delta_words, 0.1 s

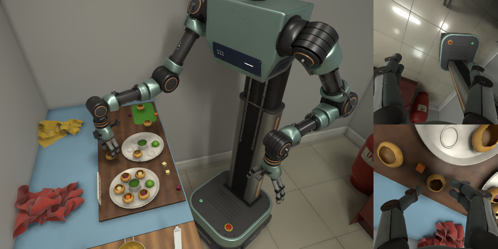R -352 798 805, 0 100 0, 77 0 -63, 54, tips 0 -36 146, 12 35 147, -12 35 147. L 300 816 618, 0 100 0, -64 0 77, 126, tips 0 75 145, 12 -74 147, -12 -74 147. Base. Camera 859, 0 63 78, 100 1 0

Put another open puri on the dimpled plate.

R right 1 down 12 open 1t500500500i500500500m500501500 L right 0
